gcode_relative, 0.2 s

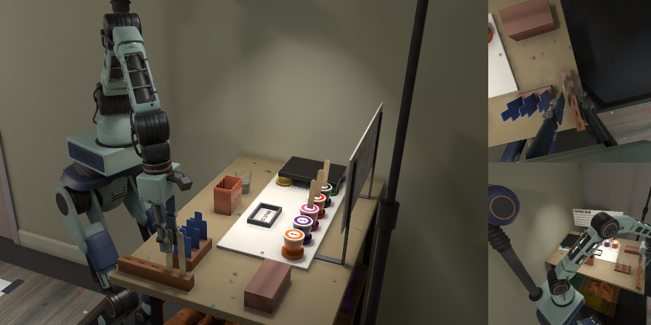R 565 -267 125, 10 3 -99, 29 -96 0, 26. Base. Camera 1317 -922 775, -57 71 -41, 77 64 2

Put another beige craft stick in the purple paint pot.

G91 G1 X-0.1 Y0.5 Z-8.7
